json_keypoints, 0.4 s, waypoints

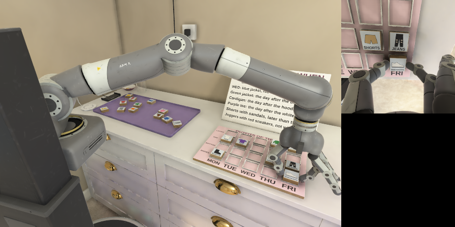R 214 -729 41, -1 -3 -100, -28 -96 3, 41, tips 0 -34 176, 30 115 165, 0 30 178, -30 116 164. Base. Camera -382 -500 533, 85 26 -45, 27 -96 -4
{"arm": {"points": [214.9, -725.4, 160.6, 222.3, -699.8, 39.7, 205.2, -758.5, 41.7], "thumb": [0.0, -34.0, 176.0], "index": [30.3, 115.2, 165.1], "middle": [0.0, 30.5, 178.1], "ring": [-30.3, 115.6, 164.0]}, "base": [0.0, 0.0, 0.000]}

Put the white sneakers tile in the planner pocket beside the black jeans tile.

{"arm": {"points": [215.3, -725.2, 160.6, 222.9, -699.3, 39.6, 205.5, -758.8, 41.7], "thumb": [0.0, -35.5, 176.0], "index": [30.3, 116.2, 165.1], "middle": [0.0, 31.0, 178.1], "ring": [-30.3, 115.7, 164.0]}, "base": [0.0, 0.0, -0.001]}
